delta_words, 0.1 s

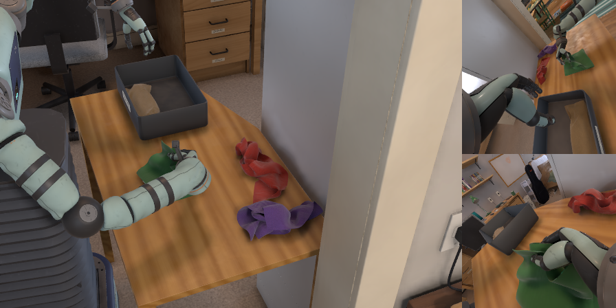R -165 1008 1242, -76 32 57, 65 30 70, 0, tips 14 37 102, 17 49 105, 4 47 104. L -267 813 1488, 0 100 0, -83 0 55, 50, tips 12 -8 105, 18 -71 105, 3 -71 105. Base. Camera 1877, 0 63 78, 100 0 0

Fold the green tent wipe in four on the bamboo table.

R right 8 down 9 away 3 tipnear 2 cw 1 tipleft 5t501514494i500489496m500497499 L right 0 open 1t500500500i500500500m500500500
